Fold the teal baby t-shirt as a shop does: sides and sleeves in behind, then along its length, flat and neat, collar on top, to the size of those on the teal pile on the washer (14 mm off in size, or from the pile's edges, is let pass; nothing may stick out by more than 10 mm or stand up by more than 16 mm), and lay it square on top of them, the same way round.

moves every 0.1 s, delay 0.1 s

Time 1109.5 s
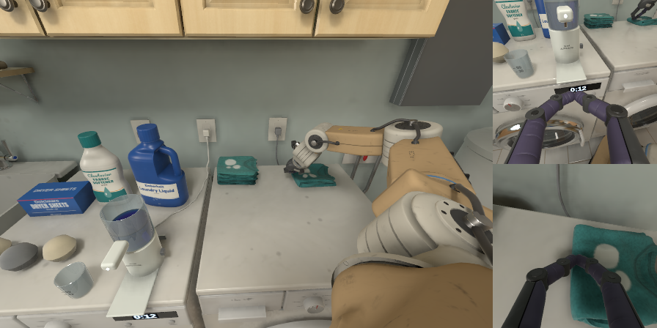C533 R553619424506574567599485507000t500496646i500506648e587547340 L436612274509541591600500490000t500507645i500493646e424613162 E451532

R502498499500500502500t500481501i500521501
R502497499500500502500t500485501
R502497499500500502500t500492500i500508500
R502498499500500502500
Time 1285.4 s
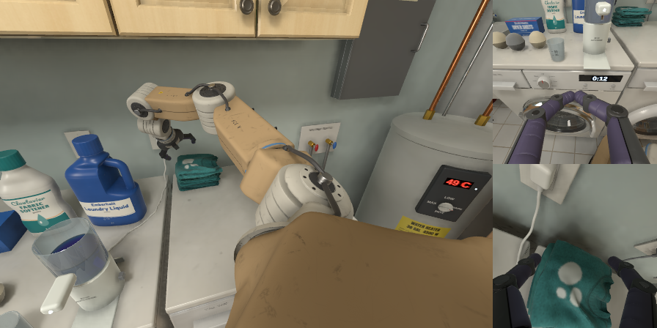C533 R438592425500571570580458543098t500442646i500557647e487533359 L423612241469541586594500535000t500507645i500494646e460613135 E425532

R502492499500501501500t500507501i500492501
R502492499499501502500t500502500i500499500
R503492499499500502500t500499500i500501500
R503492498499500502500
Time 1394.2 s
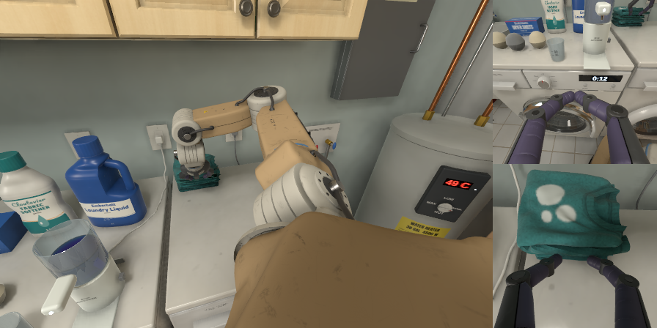C533 R457609402486578561597499523035t500474646i500525647e515536367 L422613241469541586594500535000t500507645i500493646e461613135 E425532

R500498502
R501497502e501507501
R501497502e502507501
R501498502e501502500
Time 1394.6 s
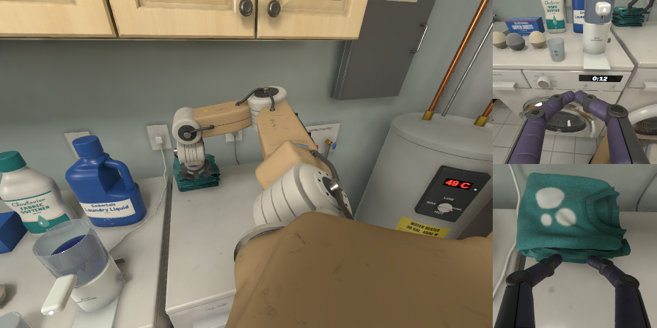C533 R457609403486578561597499523035t500474646i500525647e516537367 L422612241469541586594500535000t500507645i500493646e461613135 E425532

R499497501
R500496501
R501497501
R501497502
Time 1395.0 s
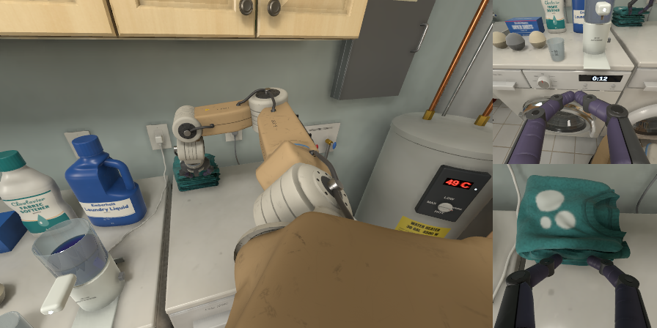C533 R457608404486578561597499523035t500474646i500525647e516537367 L422612241469541586594500535000t500507645i500493646e460613135 E425532

hold
R500497501
R500497501
R500497501
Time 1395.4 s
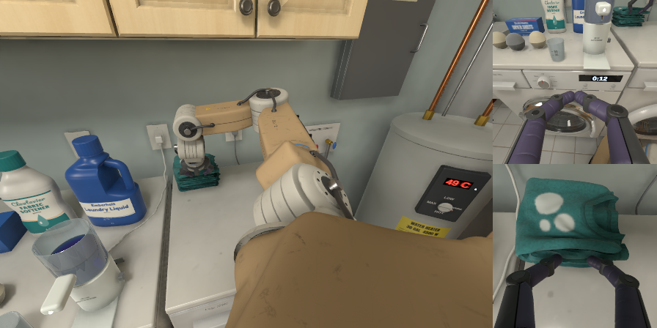C533 R457608405486578561597499523035t500474646i500525647e516537367 L422612241469541586594500535000t500507645i500493646e460613135 E425532

R500497501
R500497501
hold
R501498500
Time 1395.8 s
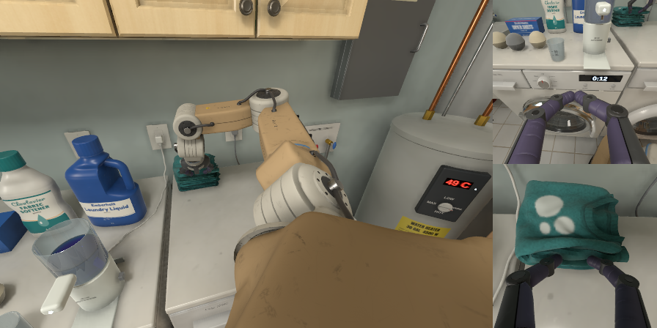C533 R457608406486578561597499523035t500474646i500525647e516537367 L422612241469541586594500535000t500507645i500493646e460613135 E425532

hold
hold
hold
R500498499500499501500
R500499500
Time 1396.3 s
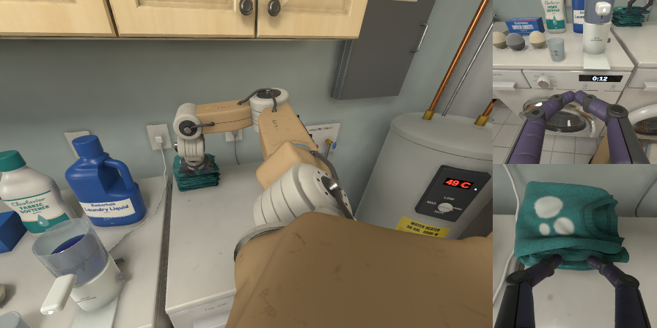C533 R457607406486578561597500523035t500474646i500525647e517537367 L422612241469541586594500535000t500507645i500493646e460613135 E425532

R500499501
R501500502
hold
R501499501
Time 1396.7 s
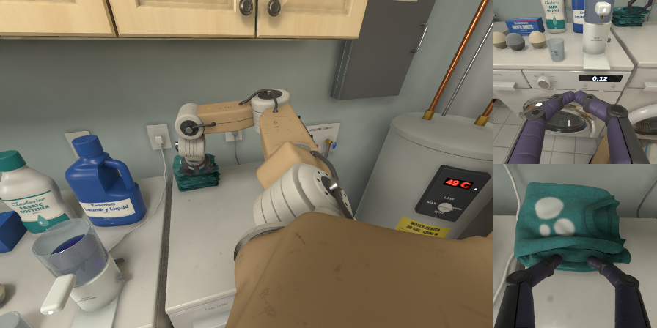C533 R457608407485578560597500524035t500474646i500525647e517537367 L422612241469541586594500535000t500507645i500493646e460613135 E425532

R500499501
hold
hold
hold
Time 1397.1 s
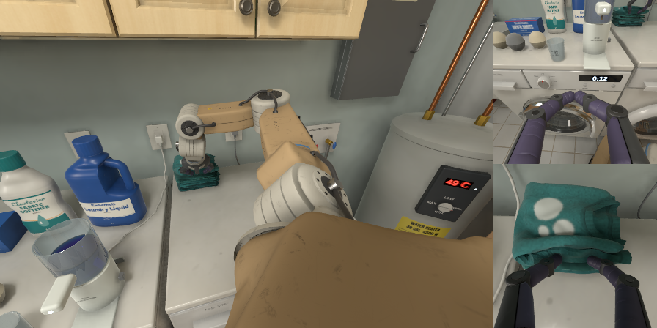C533 R456608408485578560597500524036t500474646i500526646e517538367 L422612241469541586594500535000t500507645i500493646e460613135 E425532

Ri500501500
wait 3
Rt500500499
R502498497
R503498495
R502498494
R502498493 Li500503498
R502498493t500500501
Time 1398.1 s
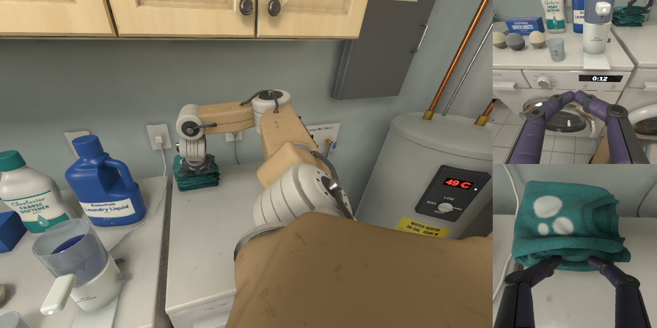C533 R457608407485578560597500524036t500474645i500526646e518538367 L422612241469541586594500535000t500507645i500493646e460613135 E425532

R502498493500501500500 Li500503499
R501498493
R501498493
R502498493
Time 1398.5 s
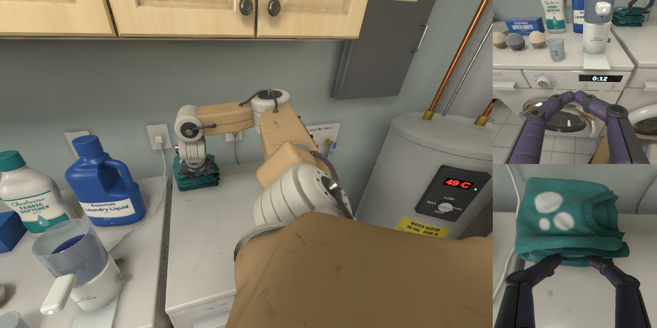C533 R457608404485578561597500523036t500474646i500526646e517537367 L422612241469541586594500535000t500507645i500493646e460613135 E425532

R502497493
R501496493
R501496493
R502497493
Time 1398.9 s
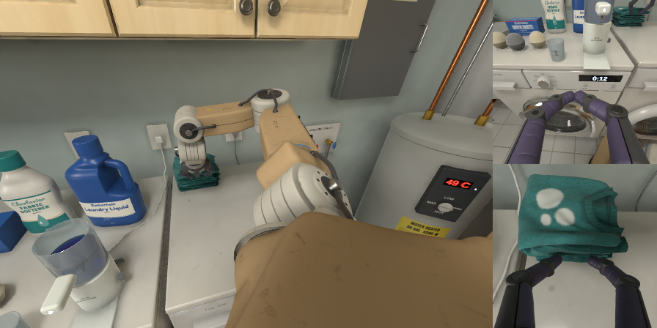C533 R458608402485578561597500523036t500474646i500526646e517537367 L422612241469541586594500535000t500507645i500493646e460613135 E425532

R502497494
R502496495
R501495495
R501495495
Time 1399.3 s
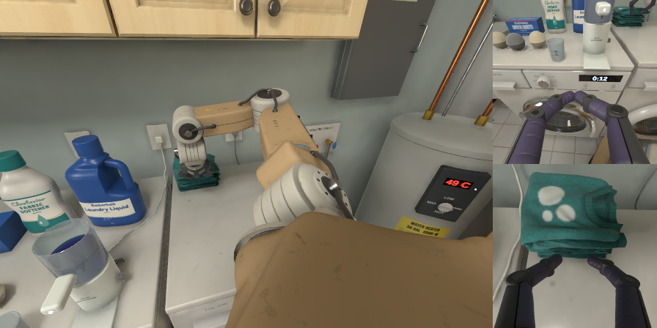C533 R458607400485578561597500523036t500474646i500526646e517537367 L422612241469541586594500535000t500507645i500493646e460613135 E425532

R501495496
R501494496
R501493496e499493499
R501493497e498489498
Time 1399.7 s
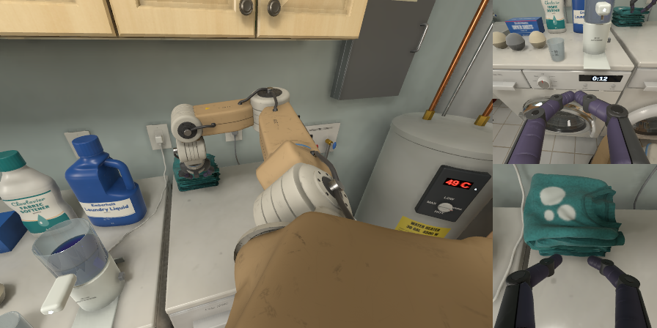C533 R458605398485578560597500523036t500474646i500526646e517535367 L422612241469541586594500535000t500507645i500493646e460613135 E425532

R501492498e498490498
R502492497e498491498
R502492498
R501494498
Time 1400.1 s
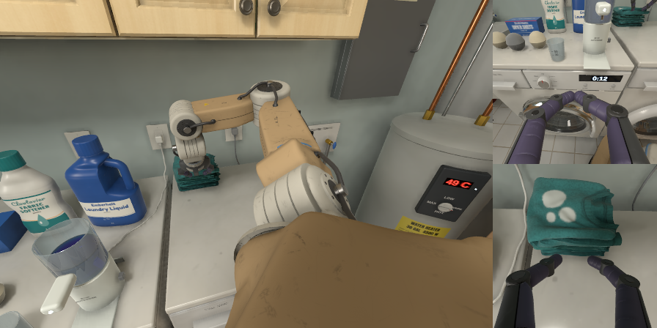C533 R458603398485578561597500523036t500474646i500526646e517532366 L422612241469541586594500535000t500507645i500493646e460613135 E425532

Li500504498
hold
hold
R500494499t500496500i500503500
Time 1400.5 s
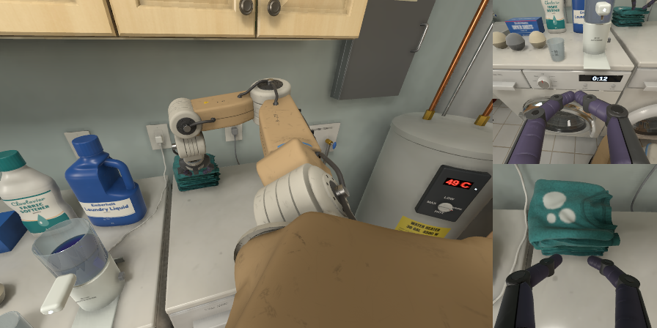C533 R458602398485578560597500523036t500474646i500526646e517532366 L422612241469541586594500535000t500507645i500493646e460613135 E425532

R500489499t500494500i500506500e499491498
R500487500t500494500i500506500e499488497
R501488500t500496500i500505500e499489497
R501489501500500499500t500494500i500506500
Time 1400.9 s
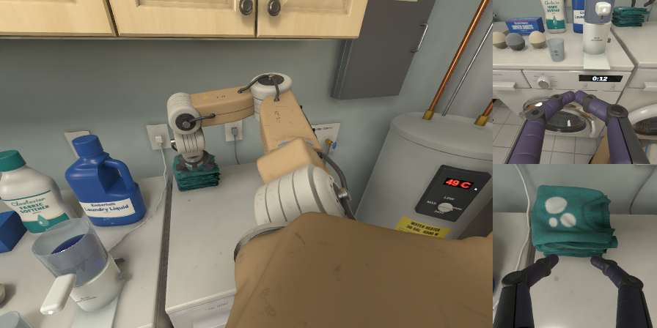C533 R458599398485578560597501523047t500468646i500532647e517529366 L422612241469541586594500535000t500507645i500493646e460613135 E425532

R500490501i500505500
R499492501t500494500i500506500
R499494501t500495500i500505500
R499494502500501500500t500495500i500505500 Li500503499
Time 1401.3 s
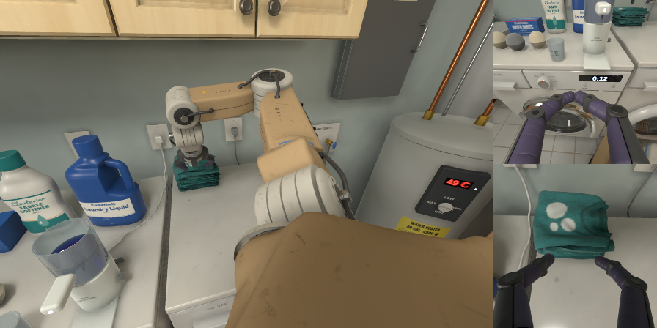C533 R458596399486579560597500523060t500461646i500538647e517527365 L422612241469541586594500535000t500507645i500493646e460613135 E425532

R499495503t500495500i500506500
R499495503500501500500
R499495504501502500500t500495500i500506500
R498495505
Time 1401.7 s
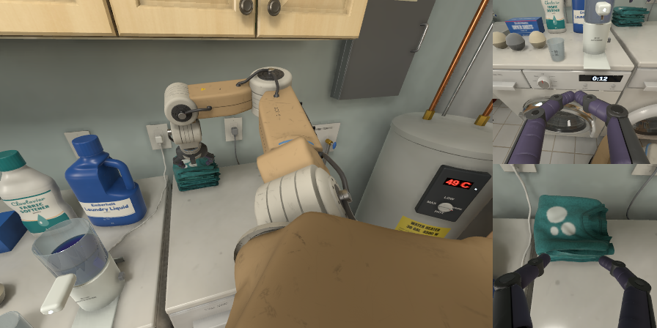C533 R457594401487579561598500521073t500455646i500544647e515526364 L422612241469541586594500535000t500507645i500493646e460613135 E425532

R498495505t500495500i500505500
R497495506500501500500
R497496507t500495500i500505500
R497496507500501501500
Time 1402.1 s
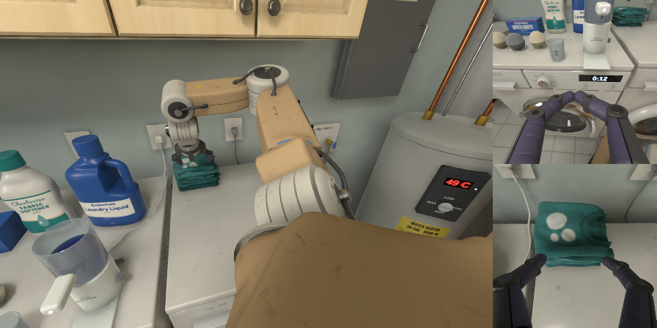C533 R456593404488578561598499520083t500449646i500550647e514525364 L422612241469541586594500535000t500507645i500493646e460613135 E425532

R497496507500501501500t500496500i500505500
R496496508500502500500t500497500
R495497509t500496500i500504500
R495497509501501500500t500496500i500504500
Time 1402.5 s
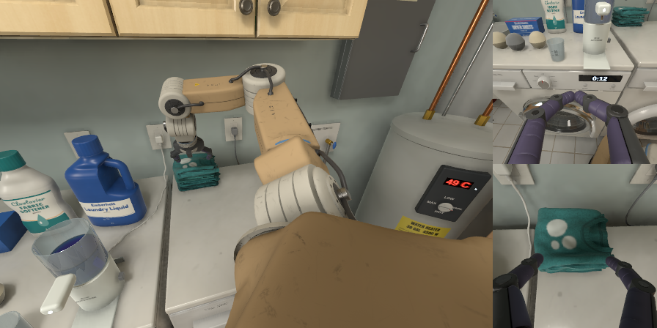C533 R454592408489579561598499518093t500445646i500554647e511524364 L422612241469541586594500535000t500507645i500493646e460613135 E425532

R496497509t500496500i500505500e494502500
R495497510501501501500t500496500i500504500e493505501
R496498510e493505501
R498498506500501500500e495503500
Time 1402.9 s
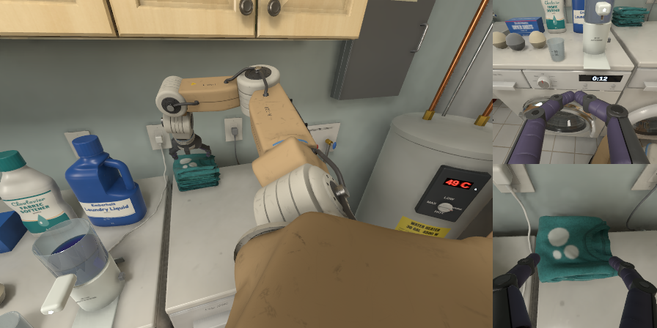C533 R452592412490578561599500517102t500440647i500559647e510525364 L422612241469541586594500535000t500507645i500493646e460613135 E425532

Re497500499
hold
hold
hold
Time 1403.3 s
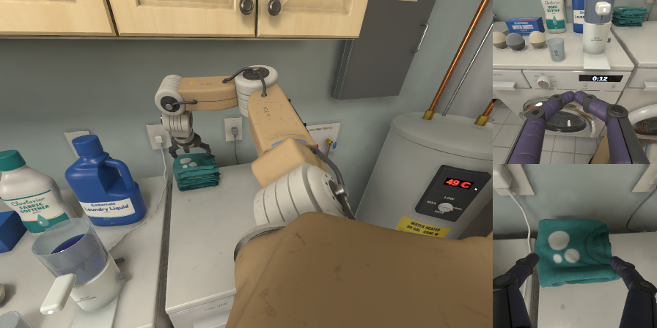C533 R451592413490578561599500516103t500439647i500559647e509525364 L422612241469541586594500535000t500507645i500493646e460613135 E425532

hold
R501499498t500503500i500497500
R502500497500499500500t500509500i500489501
R503500497t500505500i500496500
R504500497500499500500i500496500
R504500497500499500500t500500499i500498499
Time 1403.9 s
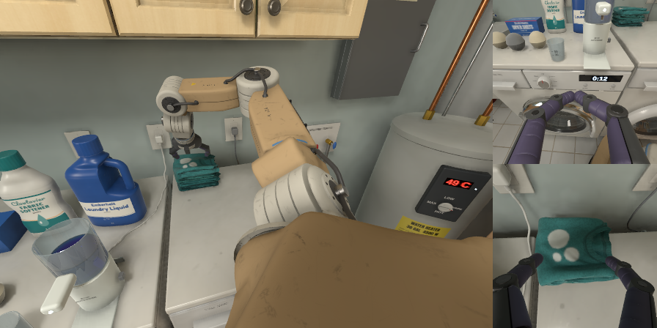C533 R452593413490578561599500517090t500446647i500553647e510526364 L422612241469541586594500535000t500507645i500493646e460613135 E425532

R503501497500498500500t500501499i500497499
R503500497t500503500i500496500
R503500497500499501500t500505500i500495500
R503500497500499501500
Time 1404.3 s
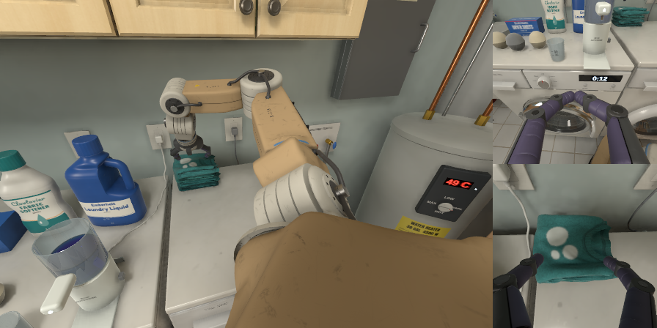C533 R453594412489579561598499519086t500447646i500550646e511527364 L422612241469541586594500535000t500507645i500493646e460613135 E425532

R503500497t500509500i500495500
R503500498500499500500t500502500i500495500
R503500497500498500500t500507500i500495500 Li500504498
R503500497t500501500i500499500
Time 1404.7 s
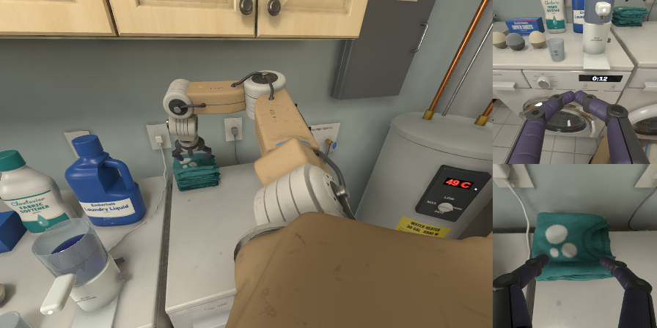C533 R454594412487579561598500521072t500454646i500543647e514528365 L422612241469541586594500535000t500507645i500493646e460613135 E425532

R503500497501499500500t500502500i500492500
R503500497501499500500t500504500i500495500 Li500504499
R503500497500499500500i500495500
R503500497500499500500t500505500i500496500
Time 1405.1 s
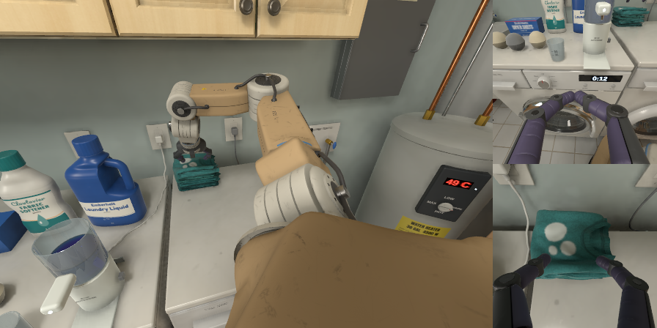C533 R454595411486578561597500522064t500458646i500538647e515529365 L422612241469541586594500535000t500507645i500493646e460613135 E425532

R503501497500499500500t500505500i500495500
R504501497500499500500t500505500i500495500
R503500497500498500500t500505500i500495500
R503500497t500505500i500495500
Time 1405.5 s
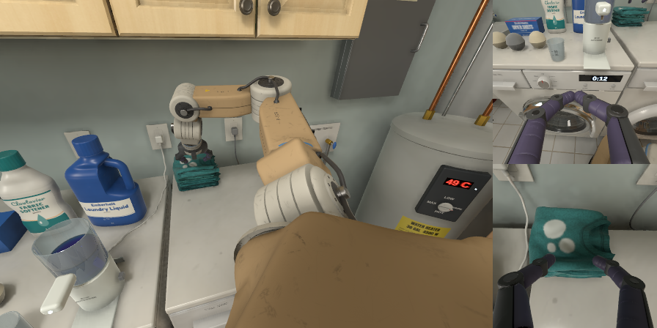C533 R455596410485578560597500524052t500464646i500533647e517530366 L422612241469541586594500535000t500507645i500494647e460613135 E425532

R503500498t500505500i500496500
R502501498t500502500i500499500
R501502498t500505499i500491498e501506501
R501503498t500501500i500499500e500509502
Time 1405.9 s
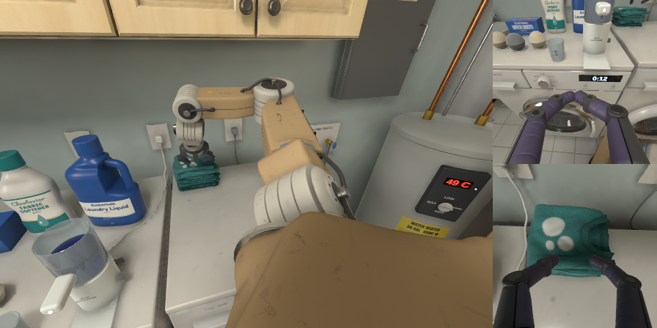C533 R456597410484578560597500525042t500470646i500529647e518532366 L422612241469541586594500535000t500507645i500494647e460613135 E425532

R501503499t500506499i500492498
R501503499t500500501i500503501 Li500503498
R501503499500499500500
R501503499
